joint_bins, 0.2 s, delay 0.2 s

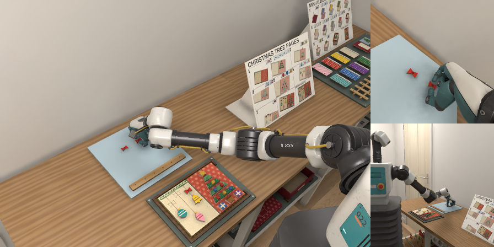R joints 19 42 60 12 -58 49, 446 -657 6, 0 0 -100, 51 -86 0, 9, tips 17 30 106, 17 64 108, 7 43 74, -10 40 66, -21 39 60. Torso joints 365. Base. Camera 530 229 1008, -20 -68 -71, -98 19 9

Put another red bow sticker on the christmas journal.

128 128 128 128 128 128 4 129 132 128 129 123 127 128 128 128 128 128 128 128 128 128 128 128 128 128
